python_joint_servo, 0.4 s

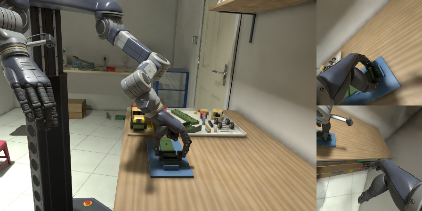R joints 80 40 -66 128 40 -98 16, 401 -288 202, 0 0 -100, 100 0 0, 96, tips 15 -12 123, 21 106 124, 4 106 125, -13 107 122, -28 104 102. L joints -1 62 -80 60 25 -92 103, 575 24 56, 0 0 -100, -74 -67 0, 66, tips 16 -7 125, 24 -87 126, 7 -87 125, -10 -43 56, -22 -42 51. Torso joints 632. Base. Camera 928 -538 387, -57 78 -27, 80 60 6
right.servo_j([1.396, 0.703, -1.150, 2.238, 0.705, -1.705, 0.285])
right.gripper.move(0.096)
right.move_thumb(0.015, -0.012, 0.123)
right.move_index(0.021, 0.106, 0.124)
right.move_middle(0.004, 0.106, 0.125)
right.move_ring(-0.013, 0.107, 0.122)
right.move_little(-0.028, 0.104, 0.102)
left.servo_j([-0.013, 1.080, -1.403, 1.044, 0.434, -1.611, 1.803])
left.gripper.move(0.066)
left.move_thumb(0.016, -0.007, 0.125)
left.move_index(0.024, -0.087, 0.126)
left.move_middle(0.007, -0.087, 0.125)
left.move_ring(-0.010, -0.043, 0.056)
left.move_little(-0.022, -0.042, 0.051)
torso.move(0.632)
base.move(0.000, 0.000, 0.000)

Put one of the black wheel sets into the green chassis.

left.servo_j([-0.020, 1.066, -1.406, 1.024, 0.423, -1.590, 1.808])
left.gripper.move(0.052)
left.move_thumb(0.015, -0.007, 0.125)
left.move_index(0.024, -0.086, 0.126)
left.move_middle(0.007, -0.086, 0.125)
left.move_little(-0.021, -0.041, 0.051)
